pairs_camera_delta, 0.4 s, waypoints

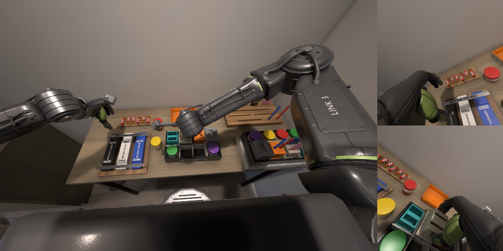R -18 17 571, 0 55 83, -5 -83 55, 51, tips 15 13 124, 24 78 126, 6 79 125, -11 43 56, -22 42 51. L -327 -25 522, 0 55 83, 32 79 -52, 63, tips 15 -8 124, 24 -86 126, 7 -86 125, -10 -40 66, -22 -39 60. Base. Head -3 56. Camera 620, 0 -56 -83

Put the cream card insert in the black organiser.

R: position x=+3 y=+3 z=+7 rotation rx=-0.1 ry=-0.4 rz=+0.2 grip=-15 thumb thumb_x=+1 thumb_y=+22 thumb_z=-4 index index_x=-1 index_y=-12 index_z=-2 middle middle_x=+0 middle_y=-12 middle_z=-3 ring ring_x=+0 ring_y=+0 ring_z=+0 little little_x=+0 little_y=+0 little_z=+0 | L: position x=+0 y=+0 z=+0 grip=-1 thumb thumb_x=+0 thumb_y=+0 thumb_z=+0 middle middle_x=+0 middle_y=-1 middle_z=+0 ring ring_x=+0 ring_y=+0 ring_z=+0 little little_x=+0 little_y=+0 little_z=+0 | base forward=+0 left=+0 turn_left=+0.0 | head pan=+0.0 tilt=-0.1
